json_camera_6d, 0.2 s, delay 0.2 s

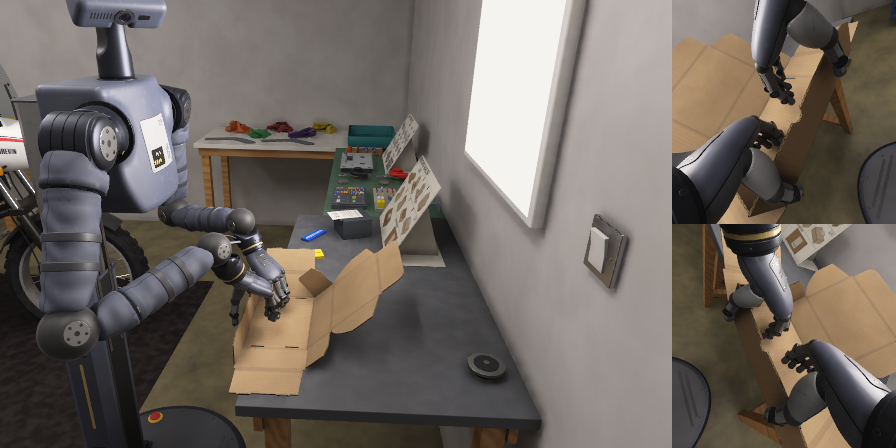R -201 223 1150, -10 94 32, 82 -10 57, 71, tips 15 5 125, 21 90 125, 4 91 127, -12 89 122, -28 91 108. L -193 208 1273, -8 91 41, -79 -31 53, 65, tips 15 -3 124, 21 -80 125, 4 -87 124, -12 -90 121, -28 -92 108. Base. Camera 1487, 2 -93 -37
{"right": {"position": [-0.201, 0.223, 1.150], "rotation": [-0.567, -0.313, 0.762, 0.818, -0.105, 0.565], "gripper": 0.071, "thumb": [0.015, 0.005, 0.125], "index": [0.021, 0.090, 0.125], "middle": [0.004, 0.091, 0.127], "ring": [-0.012, 0.089, 0.122], "little": [-0.028, 0.091, 0.108]}, "left": {"position": [-0.193, 0.208, 1.273], "rotation": [-0.608, 0.280, -0.743, -0.790, -0.307, 0.531], "gripper": 0.065, "thumb": [0.015, -0.003, 0.124], "index": [0.021, -0.080, 0.125], "middle": [0.004, -0.087, 0.124], "ring": [-0.012, -0.090, 0.121], "little": [-0.028, -0.092, 0.108]}, "base": [0.000, 0.000, 0.000]}

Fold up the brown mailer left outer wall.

{"right": {"position": [-0.179, 0.184, 1.075], "rotation": [-0.641, -0.305, 0.705, 0.767, -0.205, 0.609], "gripper": 0.070, "thumb": [0.015, 0.004, 0.125], "index": [0.021, 0.090, 0.125], "middle": [0.004, 0.089, 0.125], "ring": [-0.012, 0.090, 0.122], "little": [-0.028, 0.091, 0.108]}, "left": {"position": [-0.193, 0.216, 1.278], "rotation": [-0.607, 0.283, -0.743, -0.788, -0.333, 0.517], "gripper": 0.080, "thumb": [0.015, -0.003, 0.124], "index": [0.022, -0.102, 0.123], "middle": [0.003, -0.094, 0.125], "ring": [-0.012, -0.090, 0.121], "little": [-0.028, -0.092, 0.109]}, "base": [0.000, 0.000, -0.001]}
